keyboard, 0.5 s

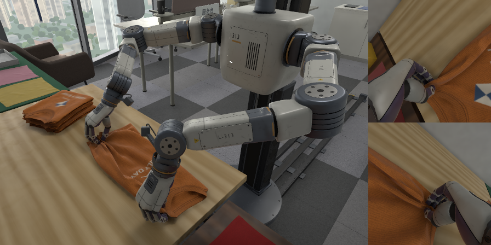R -309 572 756, -2 100 -2, -78 -3 -62, 4, tips 16 43 121, 20 61 124, 4 62 124, -12 61 122, -28 62 109. L -63 556 440, 27 94 21, 74 -34 58, 2, tips 16 -43 122, 21 -60 125, 4 -60 124, -12 -57 122, -27 -58 109. Base. Camera 1387, 0 55 84, 100 0 0

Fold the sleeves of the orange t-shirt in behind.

R> d4 w3 x4 thumb 0 1 0 index 0 -1 0 middle 0 -1 1 ring 0 -2 0 little 0 -1 0 L> x2
